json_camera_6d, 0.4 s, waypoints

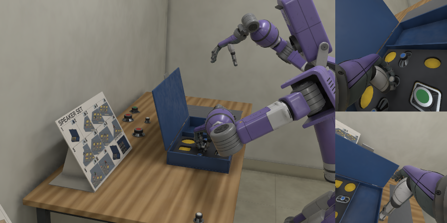R 272 -239 1898, -4 95 32, -86 -20 46, 96, tips 15 -12 123, 21 106 124, 4 106 125, -13 107 122. L 162 164 1799, -4 95 32, 62 28 -74, 16, tips 15 -32 124, 23 -64 125, 7 -62 124, -10 -44 56. Base. Camera 771, 4 -95 -32
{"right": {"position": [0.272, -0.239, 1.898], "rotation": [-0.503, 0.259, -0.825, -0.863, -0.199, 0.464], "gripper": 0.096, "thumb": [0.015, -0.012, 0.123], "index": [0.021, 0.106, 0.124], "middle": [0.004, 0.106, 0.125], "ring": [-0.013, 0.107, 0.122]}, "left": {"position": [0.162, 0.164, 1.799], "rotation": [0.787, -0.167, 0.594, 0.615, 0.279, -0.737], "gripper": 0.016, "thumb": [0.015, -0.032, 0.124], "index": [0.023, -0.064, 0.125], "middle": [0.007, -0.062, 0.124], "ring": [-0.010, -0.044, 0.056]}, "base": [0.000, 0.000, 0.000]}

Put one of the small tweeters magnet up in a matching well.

{"right": {"position": [0.272, -0.239, 1.898], "rotation": [-0.503, 0.259, -0.825, -0.863, -0.199, 0.464], "gripper": 0.096, "thumb": [0.015, -0.012, 0.123], "index": [0.021, 0.106, 0.124], "middle": [0.004, 0.106, 0.125], "ring": [-0.013, 0.107, 0.122]}, "left": {"position": [0.162, 0.164, 1.799], "rotation": [0.787, -0.167, 0.594, 0.615, 0.279, -0.737], "gripper": 0.020, "thumb": [0.015, -0.030, 0.124], "index": [0.025, -0.066, 0.125], "middle": [0.007, -0.065, 0.125], "ring": [-0.010, -0.044, 0.056]}, "base": [0.000, 0.000, 0.000]}
